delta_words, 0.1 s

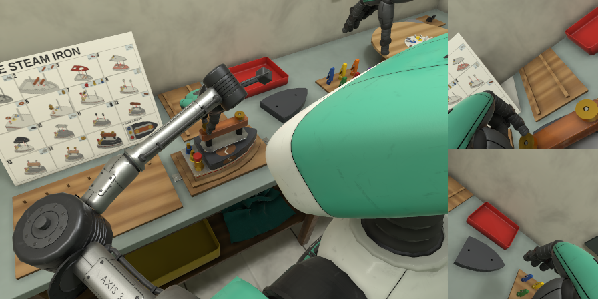R 319 352 651, 0 100 0, -45 0 89, 96, tips 15 -12 123, 21 106 124, 4 106 125, -13 107 122, -28 104 102. L -51 505 530, -2 100 5, 52 5 -85, 7, tips 10 -32 123, 16 -63 124, 6 -45 63, -10 -43 56, -22 -42 51. Base. Camera 655, -1 75 67, 100 2 0

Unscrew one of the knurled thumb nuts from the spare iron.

R right 0 L up 1 ccw 1 close 7t519458476i507536480m500500500r500501500l501500500 B500500500
